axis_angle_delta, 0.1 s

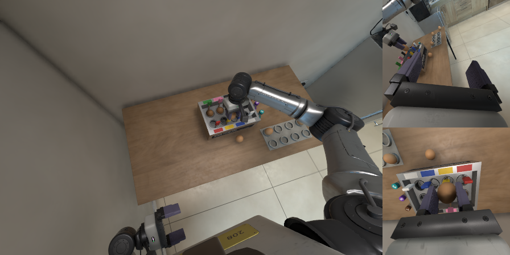R 425 -314 248, -24 1 -97, 3 100 0, 38. L 111 64 311, -8 -98 -18, -82 16 -54, 94. Base. Camera 211 -20 901, 32 -12 -94, -36 -93 0

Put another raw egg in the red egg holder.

right position: 3.2 3.7 0.6; rotation: 0.00 0.00 -1.00 1.5; gripper: 3.4
left position: 0.0 0.0 0.0
